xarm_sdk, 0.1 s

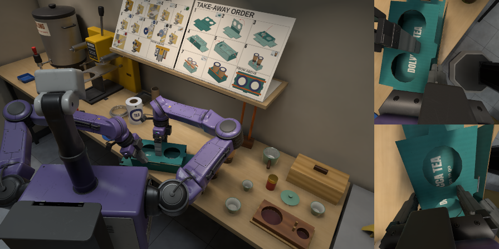R 451 -160 59, -14 2 -99, -98 15 14, 90. L 353 -96 73, 7 -44 -90, -98 16 -15, 1. Base. Camera -397 -297 867, 78 2 -62, 3 -100 1
right.set_servo_cartesian([451.2, -160.2, 59.1, 171.8, -0.3, -98.8])
right.set_gripper_position(811)
left.set_servo_cartesian([353.3, -95.9, 73.5, -170.4, -24.7, -103.2])
left.set_gripper_position(7)
base.move(0.0, 0.0, 0.0)

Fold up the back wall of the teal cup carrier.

right.set_servo_cartesian([451.3, -159.7, 59.1, 172.3, 0.0, -98.9])
right.set_gripper_position(808)
left.set_servo_cartesian([361.3, -97.5, 72.4, -175.3, -25.3, -101.1])
left.set_gripper_position(0)
